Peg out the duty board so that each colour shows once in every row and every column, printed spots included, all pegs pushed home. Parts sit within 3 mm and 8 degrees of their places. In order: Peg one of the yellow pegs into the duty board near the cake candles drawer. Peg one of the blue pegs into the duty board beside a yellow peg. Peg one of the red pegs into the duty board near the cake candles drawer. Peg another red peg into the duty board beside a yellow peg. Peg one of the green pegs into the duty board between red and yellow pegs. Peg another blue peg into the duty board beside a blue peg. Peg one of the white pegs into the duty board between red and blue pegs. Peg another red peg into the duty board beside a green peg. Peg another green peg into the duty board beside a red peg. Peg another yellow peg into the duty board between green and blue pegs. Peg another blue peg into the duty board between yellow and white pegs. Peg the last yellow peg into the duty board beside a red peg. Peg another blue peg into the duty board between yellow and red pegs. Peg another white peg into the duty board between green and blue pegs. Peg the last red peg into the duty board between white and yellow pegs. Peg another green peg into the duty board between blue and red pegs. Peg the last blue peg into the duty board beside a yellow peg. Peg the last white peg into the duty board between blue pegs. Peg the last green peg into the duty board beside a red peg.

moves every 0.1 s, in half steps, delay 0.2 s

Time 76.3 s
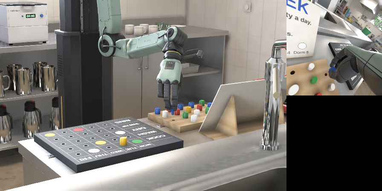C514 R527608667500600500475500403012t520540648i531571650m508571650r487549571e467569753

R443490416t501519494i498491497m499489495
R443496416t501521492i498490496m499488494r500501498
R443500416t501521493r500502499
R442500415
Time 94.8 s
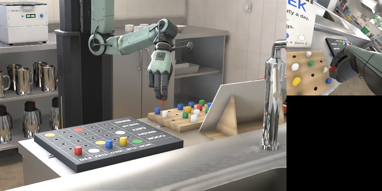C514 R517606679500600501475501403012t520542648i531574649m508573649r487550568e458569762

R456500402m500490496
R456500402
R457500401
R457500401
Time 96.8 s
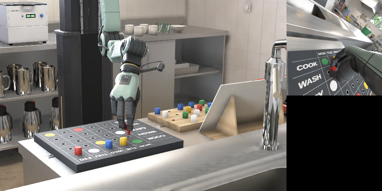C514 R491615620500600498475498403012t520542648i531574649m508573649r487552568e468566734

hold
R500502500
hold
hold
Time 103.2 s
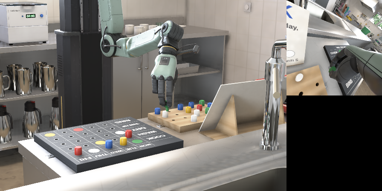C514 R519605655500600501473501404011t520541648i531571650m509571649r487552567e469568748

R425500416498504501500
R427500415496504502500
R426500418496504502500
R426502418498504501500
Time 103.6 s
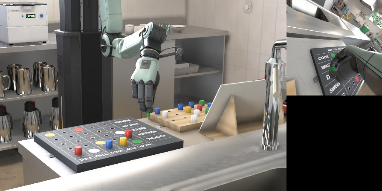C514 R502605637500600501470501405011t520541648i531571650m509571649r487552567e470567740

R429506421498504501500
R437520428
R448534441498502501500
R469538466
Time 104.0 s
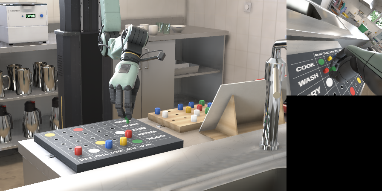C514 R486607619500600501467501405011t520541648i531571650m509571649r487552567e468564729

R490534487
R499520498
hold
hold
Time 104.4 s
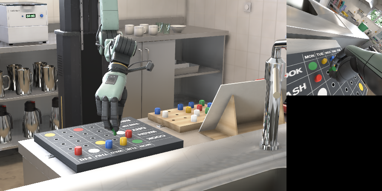C514 R480614613500600501467501406011t520540648i531571650m509571649r487552567e468563726

hold
R500504500
R500508500498500501500
R500514500
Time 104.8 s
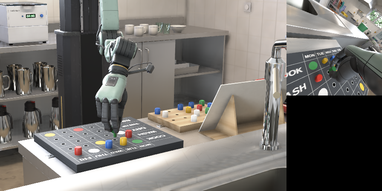C514 R480614612500600500467500406011t520540648i531571650m509571649r487552567e468563726

R500518500
hold
hold
R500500500
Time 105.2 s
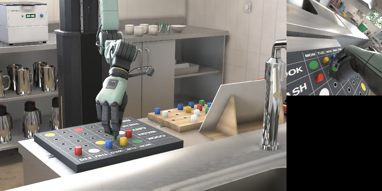C514 R480617613499600500467500406011t520540648i531571650m509571649r487552567e468563727

hold
hold
R500508500
R500516500
R500518500t503521493m499489496
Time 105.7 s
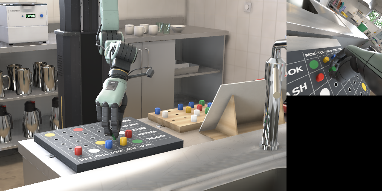C514 R480618612499600500467499406011t520540648i531571650m509571649r487552567e468563727

R500514500t503516495i498491497m499492497
R500504500t501506499i499497499m500497499
R500502500t500500499i500501500m500501500
R500500500t500500499i500501500
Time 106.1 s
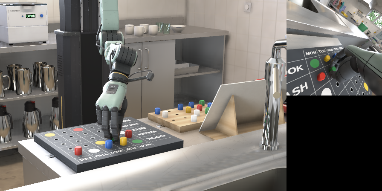C514 R480620612499600499467499406012t520540648i531571650m508571650r487552567e468563727

R500498500t500500499i500501500m500501500
R500492500t500499500i500501500m500501500
R500484500t500498500i500503500m501504500
R500474500t500493501i500508500m500508500r500498503
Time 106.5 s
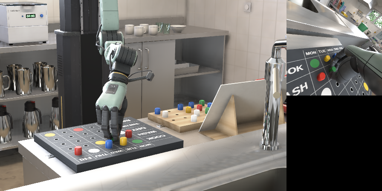C514 R480620612499600500467500406016t520538648i531573650m508573650r487552567e468564727

R502464504m500508500r500497507
R511462524t500496500i500504500m500505500r500497508
R521466550t500499500m500501500r500498508
R532476571500502500500
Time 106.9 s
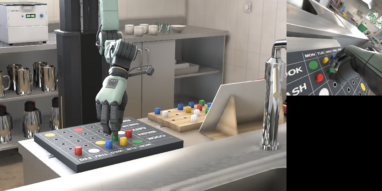C514 R480614613499600499467499406029t520532649i531581650m508581650r487550572e468564728

R539488588502504499500r500500504
R543498595502504499500
R543502595
R541502596502502499500
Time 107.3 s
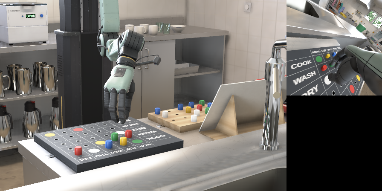C514 R488609630500600499465499406030t519532649i531581650m509581650r487548579e467568743

R541502596502504499500
R543502595502504499500
R543502595504504498500
R543502595
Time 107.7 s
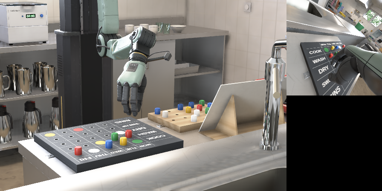C514 R497609651500600498463498407030t519532649i531581650m509581650r487549580e462569756

R543502595503502501500
R541502596503504501500
R541506596
R538514584504502498500
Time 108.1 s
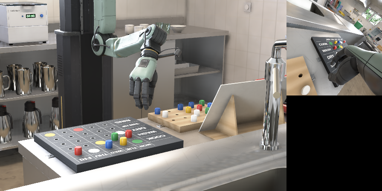C514 R506609672499600499460498408030t519532649i531581650m509581650r487549580e456569764

R531520570504502498500
R521524545
R512524525
R505516511
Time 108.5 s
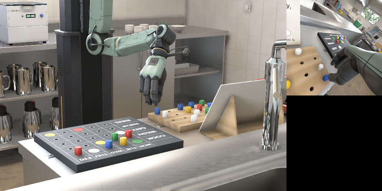C514 R514612689500600499459499409030t519532649i531581650m509581650r487549580e452569765

hold
hold
hold
R500514500
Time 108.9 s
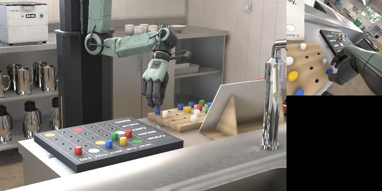C514 R515615691500600500459500409030t519532649i531581650m509581650r487549580e451569766

R500526500t500502500i500498500m500498500
R500528500t500505500i500495500m500495500
R501522502t500505500i500495500
R499512503t500505500i499495500m500495500
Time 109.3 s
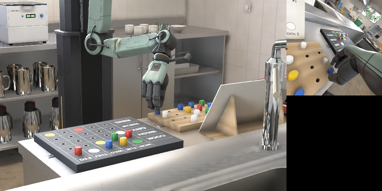C514 R515618691500600500459500409028t520533649i531580650m509580650r487549580e451569766

R500504500t500504500i499496500m500496500
Rt500505499i499497499m500497499r500500499
Rt501513496i499493498m499494498r500500497
Rt502520493i499490497m499491496r500500496
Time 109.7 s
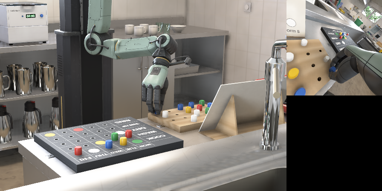C514 R515621691500600500459500409016t520538649i530574650m509574650r487549580e451569766

R500498500t502520493i499489496m499491496
R500490500i498488496m500491496r500500497
R500482500t502519494r500500497
R500468500r500500497
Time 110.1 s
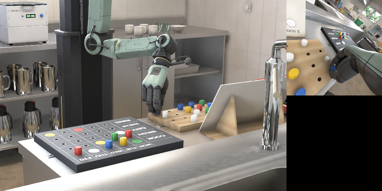C514 R515620691500600500459500409012t520541648i531573650m508572649r487549576e451569766

R498456496r500501497
R488450479r500501497
R476450458
R463462436r500501497
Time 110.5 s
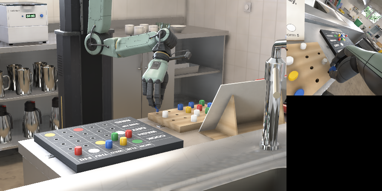C514 R515612690500600500459500409012t520541648i531573650m508572649r487549572e452569766

R451478419500498500500
R446492410
R446498408498498501500i498488496r500501499
R446500408496496502500
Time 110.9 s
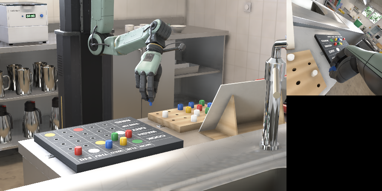C514 R505605675501600501460501408012t520541648i531573650m508572649r487550569e457569764

R447500408
R446502408498498501500
R446502408
R446500408498498501500
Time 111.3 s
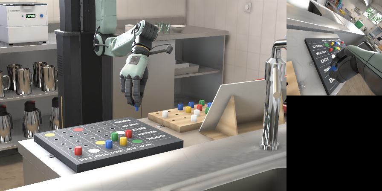C514 R493605655501600501462501408012t520541648i531573650m508572649r487551568e462569756

R446500408496498502500
R446500408496498502500
R447500408498496501500
R447500408
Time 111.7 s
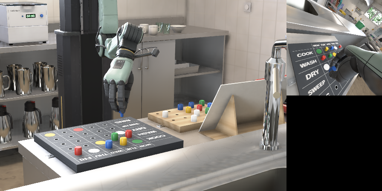C514 R481605634500600501463501407012t520541648i531573650m508572649r487551568e465568742

R446502408498498501500
R447504408
R448508409498498501500
R454520422
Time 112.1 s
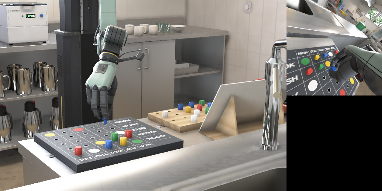C514 R469606614500600501466501406012t520541648i531573650m508572649r487551568e464563725

R465534439
R481538465
R493532486
R501520497
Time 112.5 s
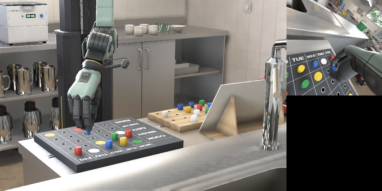C514 R459611598500600502466502406012t520541648i531573650m508572649r487551568e462558713

hold
hold
hold
R501504502497498499500
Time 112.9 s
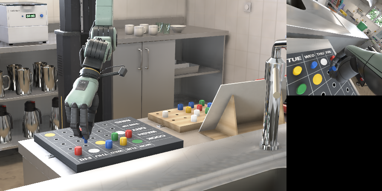C514 R459614597500600501466501406012t520541648i531573650m508572649r487551568e462558713

R499510503
R499514503498500501500
R501516502
R503512501
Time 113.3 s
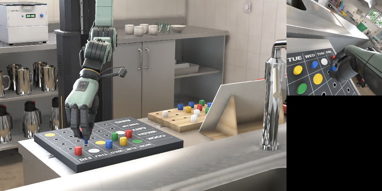C514 R459616598500600500467500406012t520541648i531573650m508572649r487551568e462558714

R500504500
hold
hold
R500508500
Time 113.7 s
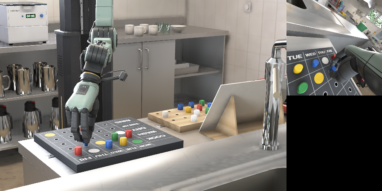C514 R459618598500600499467499406012t520541648i531573650m508572649r487551568e462558714

R500516500
R500518500
R500514500t502515495i498491497m499494498
R500504500t501505499i499497499m500498499
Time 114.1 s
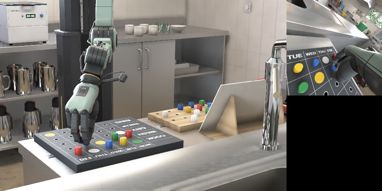C514 R459620598500600499467499406012t520541648i531573650m508572649r487551568e462558714

R500502500t501500500i500501500m500501500
R500500500t500499500
R500498500i500501500m500501500
R500492500t500500499i500501500m500501500
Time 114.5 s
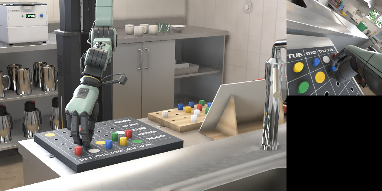C514 R459621598500600499467499406014t520539648i531574650m508573649r487551568e462558714

R500484500t500498500i500503500m500503500
R500474500t500493500i500506500m500507500r500499503
R504464503i500506500r500499506
R517460523i500503500r500499506
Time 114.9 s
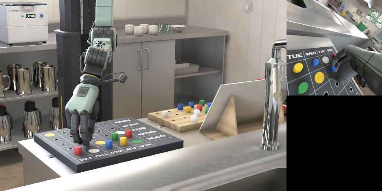C514 R459618598500600499467499406018t519538648i531576650m508575649r487551568e462559714

R535464545m500501501r500499507
R552476568r500499506
R564488583502498499500r500499505
R566498588502496499500
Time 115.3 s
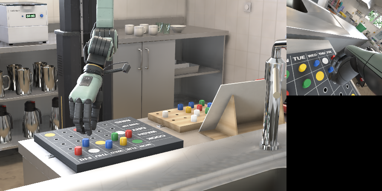C514 R464610604500600499467499406029t519532648i531581650m508580650r487549576e464562723

R566502588502496499500
R566502588
R568502587503496501500
R568502587
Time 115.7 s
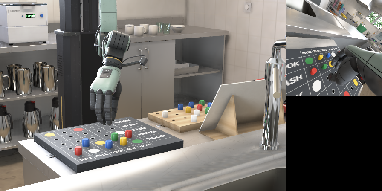C514 R479609624500600498469499405029t519532648i531581650m508580650r487549580e465567739

R567502590504496498500
R567502590
R566502588502496499500
R566502588
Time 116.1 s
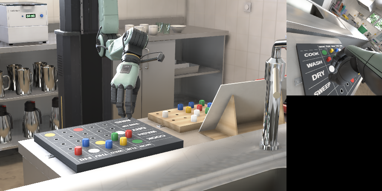C514 R493609643500600499471499404029t519532648i531581650m508580650r487549580e464569753

R566502588502496499500
R569502589
R568504587504496498500
R560512580
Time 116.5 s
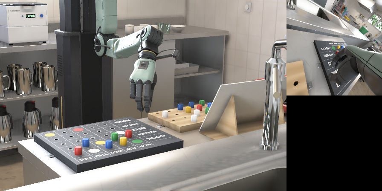C514 R508609663500600499473498404029t519532648i531581650m508580650r487549580e460569761

R551520566
R536526547
R519526526
R508516512
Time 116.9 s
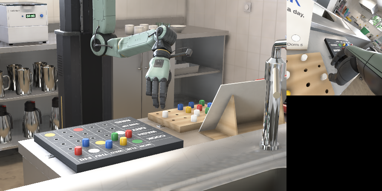C514 R521612679500600499475499403029t519532648i531581650m508580650r487549580e457569762

R504506503
hold
hold
R500512500
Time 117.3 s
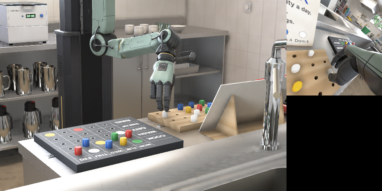C514 R522615681500600500475500403029t519532648i531581650m508580650r487549580e457569762

R499526498i500499500m500498500
R499528498t500503501i500495500m500495500
R500522500m500495500
R500512500t500504500i500495500m500495500
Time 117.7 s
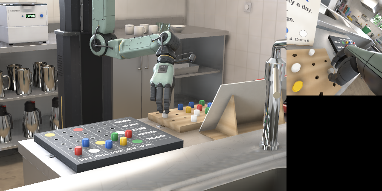C514 R522619681500600500475500403028t519532648i531580650m508579650r487549580e457569762

R500504500t500505500i500496500
Rt500503499i500499500m500499499
Rt501509498i499497499m500496498r500500497
Rt500502500i500497500m500496500r500499500
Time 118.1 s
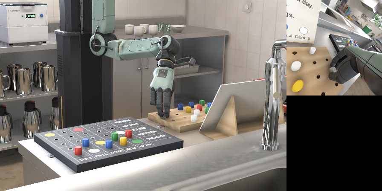C514 R522621681500600500475500403017t519537649i531574650m508574650r487549580e457569763

Rt500499500i500501500m500501500r500500501
Rt500507498i500497499m500497499r499500500
Rt501517495i499493498m499494497r500500496
Rt502522493i498490497m499491496
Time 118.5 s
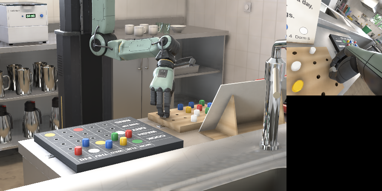C514 R522621681500600500475500403016t520537649i531573650m508573650r487548580e457569763

Rt502519494m499491496r500500496
R500492500t502519493i498488496m500489495r500500497
R500480500r500500497
R500468500m500490496r500501497
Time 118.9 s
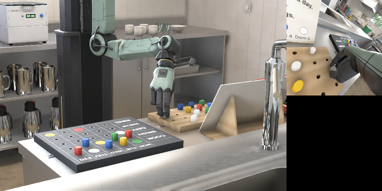C514 R522621681500600500475500403012t519541648i530573650m507572649r486548575e457569763

R499458498r500501497
R486450484
R472448465r500501497
R455462442
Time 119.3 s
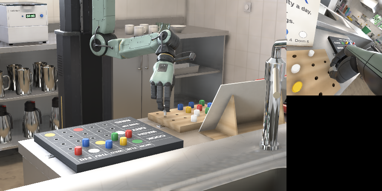C514 R522613680501600500475500403011t519541648i531572650m508572649r486549571e458569762

R442478428
R436492420r500502499
R435498418
R436500420
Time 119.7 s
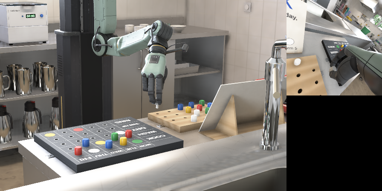C514 R511605667501600501475501403011t519541648i531572650m508572649r486550568e460569760

R436500420
R436500420
R435500418
R435500418
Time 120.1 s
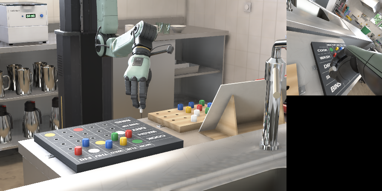C514 R496605649501600501475501403011t519541648i531572650m508572649r486552568e464569753

R436500420
R436500420
R436502420
R435500418
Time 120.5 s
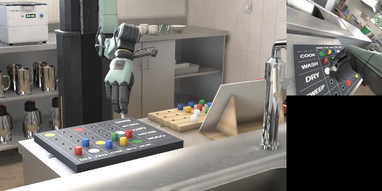C514 R482605631501600501475501403011t519541648i531572650m508572649r486552568e465567740

R435500418
R436500420
R436500420
R436504420
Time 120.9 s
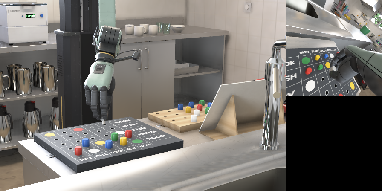C514 R467605613501600501475501403011t519541648i531572650m508572649r486552568e462563725

R438510421
R448522432498500501500
R459534446
R477536469
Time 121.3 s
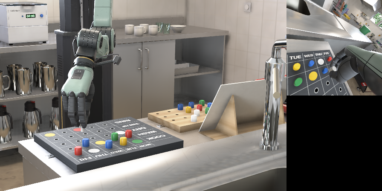C514 R453607596501600501475501403011t519541648i531572650m508572649r486552568e458556710

R493530490
R500518500
hold
hold
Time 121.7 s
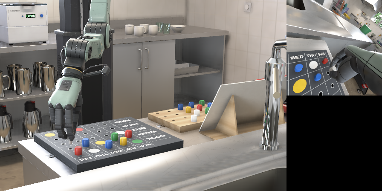C514 R448614590500600501475501403011t519541648i531572650m508572649r486552568e457554706

R502502499
hold
hold
R501504502496500500500
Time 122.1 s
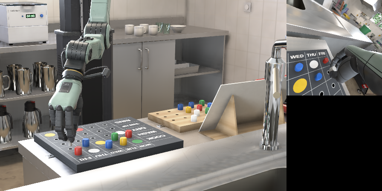C514 R448614590500600500475500403011t519541648i531572650m508572649r486552568e457554706

R501508502493500499500
R499514503
R498518501
R500514500
